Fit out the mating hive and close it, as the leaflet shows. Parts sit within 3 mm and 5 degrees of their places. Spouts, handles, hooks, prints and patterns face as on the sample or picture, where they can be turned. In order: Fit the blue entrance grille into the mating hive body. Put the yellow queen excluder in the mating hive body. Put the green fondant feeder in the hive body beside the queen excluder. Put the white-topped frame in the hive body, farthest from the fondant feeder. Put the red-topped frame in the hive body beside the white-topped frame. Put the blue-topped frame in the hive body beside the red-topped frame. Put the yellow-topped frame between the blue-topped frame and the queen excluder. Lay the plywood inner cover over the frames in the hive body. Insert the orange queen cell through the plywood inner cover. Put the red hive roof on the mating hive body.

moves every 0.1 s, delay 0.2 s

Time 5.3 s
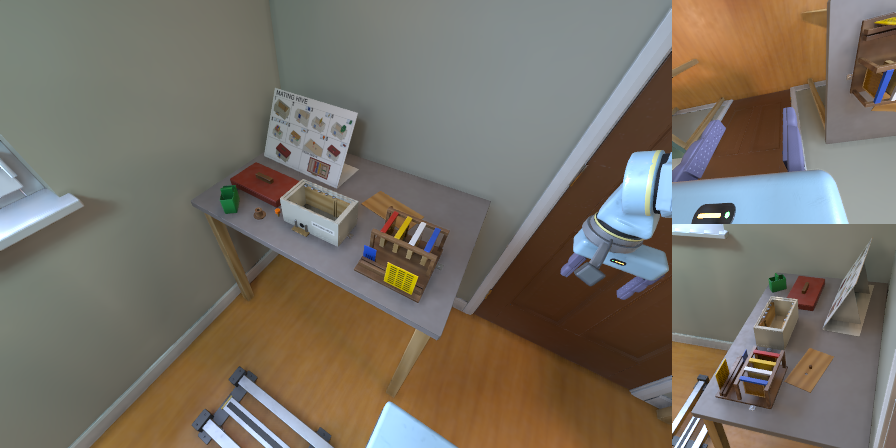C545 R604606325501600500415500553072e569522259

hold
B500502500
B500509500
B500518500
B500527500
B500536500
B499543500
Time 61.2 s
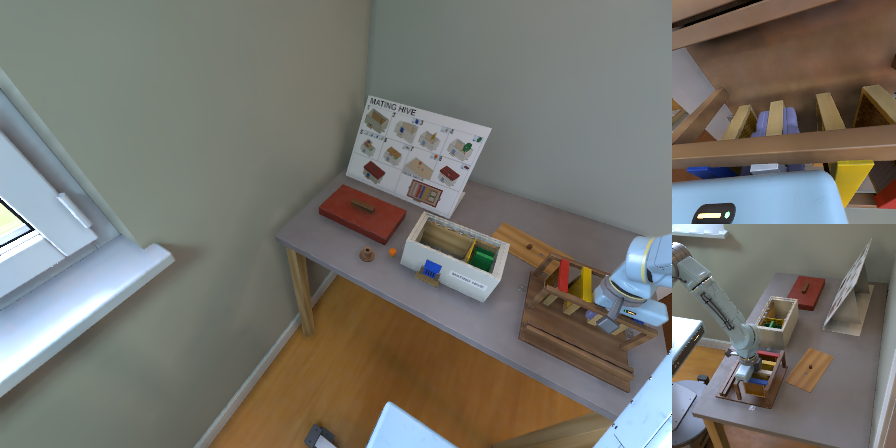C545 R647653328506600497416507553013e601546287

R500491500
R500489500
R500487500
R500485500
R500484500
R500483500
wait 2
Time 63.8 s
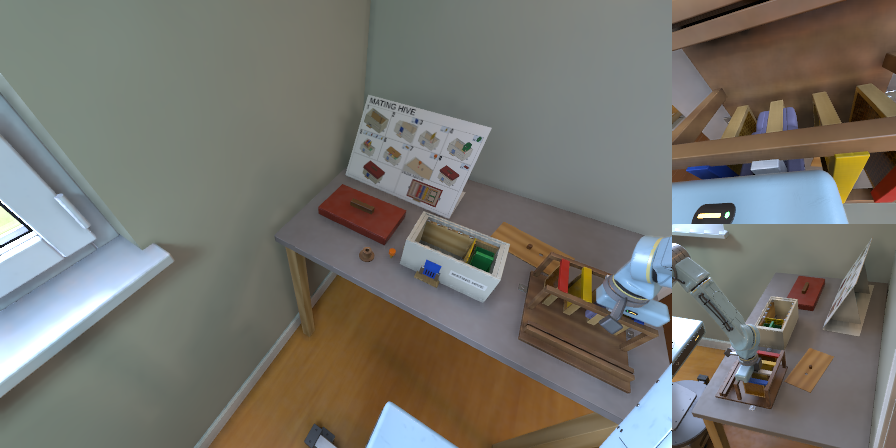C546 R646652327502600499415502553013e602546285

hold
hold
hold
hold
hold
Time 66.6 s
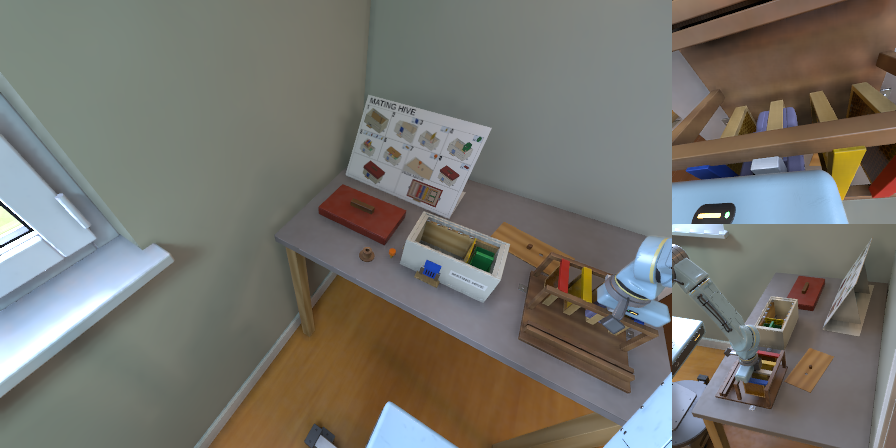C546 R646652327499600500415499553013e603546284

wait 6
R501480500
hold
hold
hold
hold
R498493499
hold
hold
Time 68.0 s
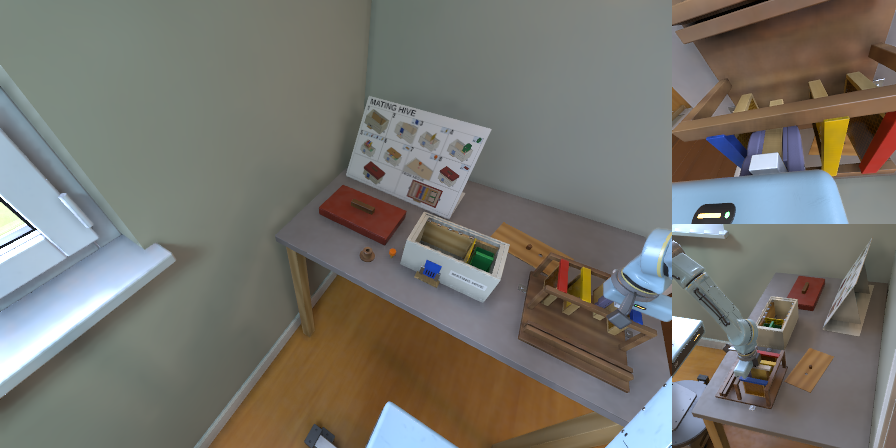C545 R647646329502600501415501553013e602543284

hold
hold
hold
hold
R500502501
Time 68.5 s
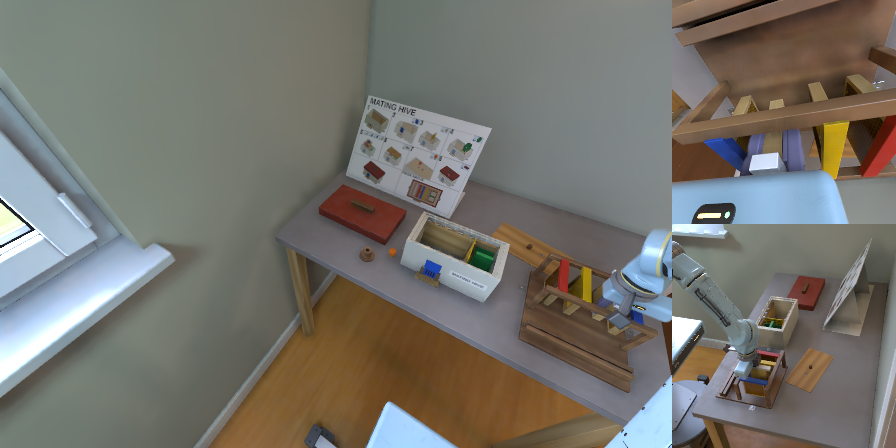C545 R646647328501600500415501553013e602543283

R501506502
R501508502501500500500
R500507501
R500505500
R500504501
R500503500
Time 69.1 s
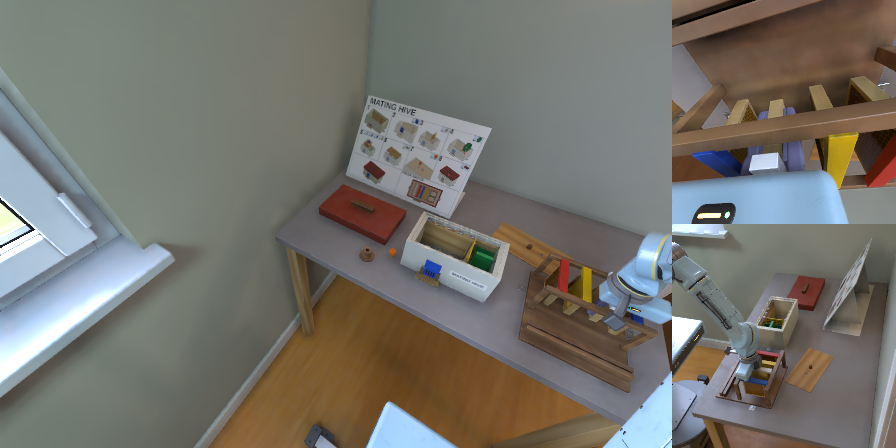C545 R647650329501600501415501553013e603545285

hold
hold
R500501500500500500511
hold
hold
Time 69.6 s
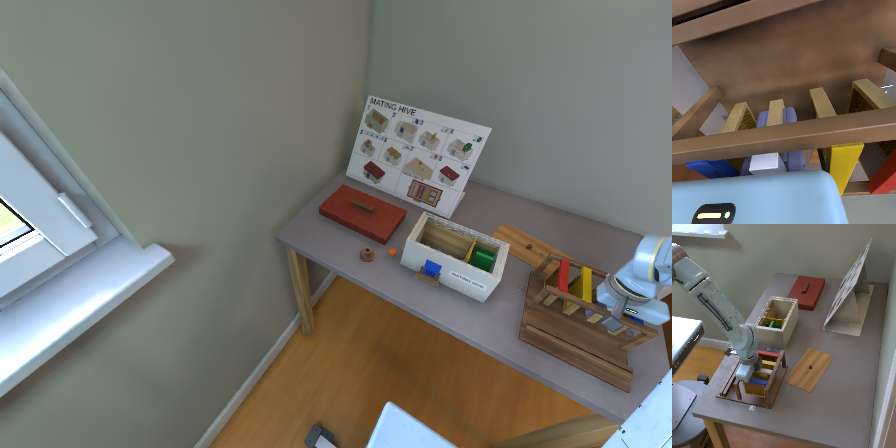C545 R647651329501600501415501553013e603546285

hold
R500500501
R498499501
R498497502
R499492503
